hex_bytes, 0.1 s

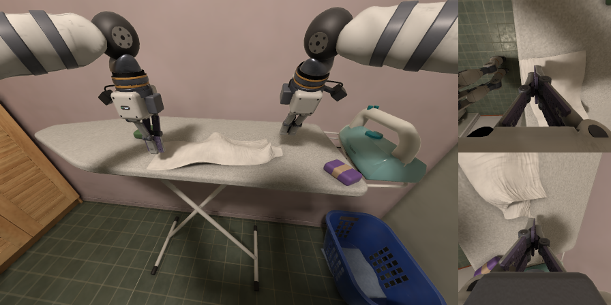R 173 201 403, 5 92 38, 13 -38 92, 0. L -196 220 337, 0 100 1, 14 -1 99, 0. Camera 1154, 0 57 82, 100 0 0

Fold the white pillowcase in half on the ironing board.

8007F97F6800800800FFD801804809800800800FF7
